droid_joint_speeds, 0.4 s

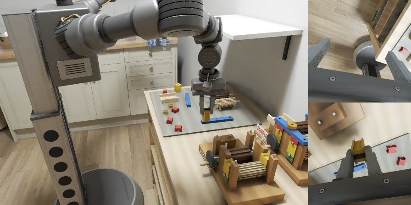R joints 114 52 -127 110 -68 8 75, 476 -398 149, 0 0 -100, -94 35 0, 23. L joints 118 34 -125 97 -69 21 149, 552 310 220, 0 0 -100, 0 -100 0, 110. Torso joints 742. Base. Camera 85 -1048 575, 25 85 -46, 95 -31 -5

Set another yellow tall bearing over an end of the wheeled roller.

[0.25, 0.11, -0.21, -0.71, -0.16, 0.32, -1.10, 1.00, 0.00, 0.00, 0.00, 0.00, 0.00, 0.00, 0.00, 0.00, -0.002, 0.000, 0.000, 0.000]
